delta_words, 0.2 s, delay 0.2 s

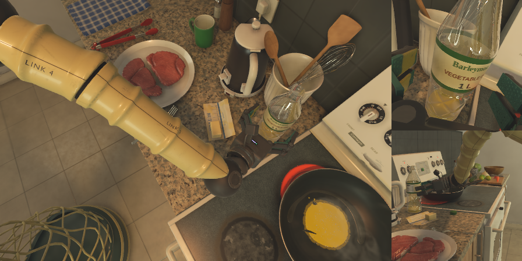R 199 542 248, 67 26 70, 72 0 -69, 112. Camera 664, -3 92 39, 100 3 0

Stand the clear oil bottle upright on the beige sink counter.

R left 37 up 25 near 39 tipaway 0
